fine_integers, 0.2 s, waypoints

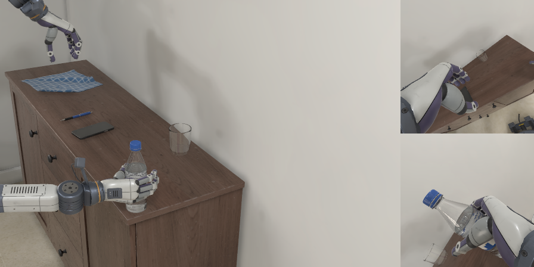R 549 -349 112, 87 50 0, 50 -87 0, 80, tips 15 -12 123, 21 81 125, 4 84 125, -12 84 122, -28 88 109. L 440 -51 390, 0 0 -100, -100 0 0, 54, tips 15 -13 125, 21 -81 125, 4 -82 125, -12 -82 121, -27 -84 109. Camera -20 -1519 882, 49 75 -44, 85 -53 3
54921,-34907,11194,-19346,-5155,-19274,8007,1520,-1246,12292,2082,8149,12545,419,8374,12527,-1230,8362,12158,-2775,8764,10941,43986,-5072,38982,-22215,22214,-2,5373,1519,-1251,12465,2082,-8074,12531,430,-8173,12528,-1217,-8204,12147,-2745,-8380,10949

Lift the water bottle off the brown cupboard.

54950,-34900,11186,-19348,-5151,-19275,7557,1492,-1200,12307,2082,7652,12546,419,7875,12527,-1230,7862,12158,-2783,8405,10911,44002,-5077,38973,-22215,22215,1,5386,1533,-1216,12466,2081,-8095,12532,425,-8183,12523,-1221,-8136,12146,-2736,-8383,10962
